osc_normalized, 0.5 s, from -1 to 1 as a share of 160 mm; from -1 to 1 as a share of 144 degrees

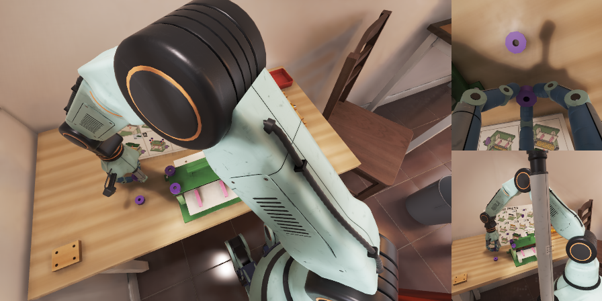R 377 348 46, -1 -1 -100, 78 62 -1, 21, tips 0 -19 146, 16 9 146, -16 9 146. Base. Head -22 60. Camera 39 185 641, 46 -19 -87, -37 -93 0

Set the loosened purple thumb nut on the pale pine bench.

[0.003, 0.003, -0.155, 0.002, 0.000, -0.061, 0.73, 0.000, -0.082, 0.033, 0.097, 0.040, 0.049, -0.107, 0.063, 0.057, 0.000, 0.000, 0.000, 0.000, 0.000]
